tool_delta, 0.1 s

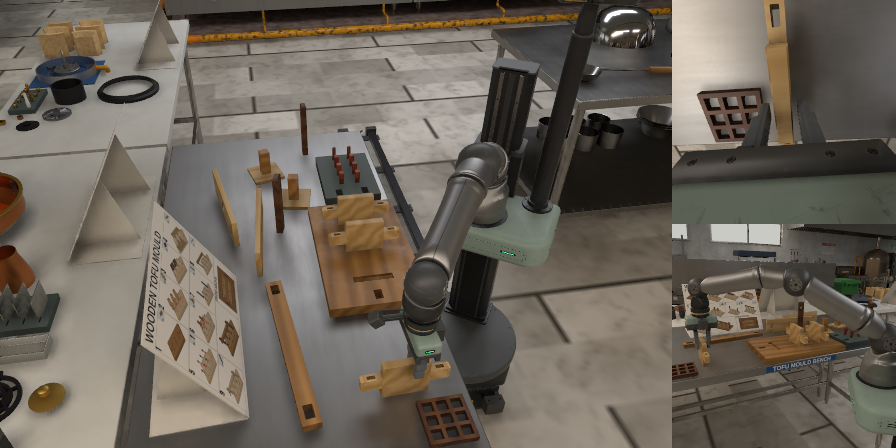R 154 888 696, 0 100 0, -20 0 98, 31. Base. Camera 969, 0 61 79, 100 1 0

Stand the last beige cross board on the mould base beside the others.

R500500500500500500469 B500500500
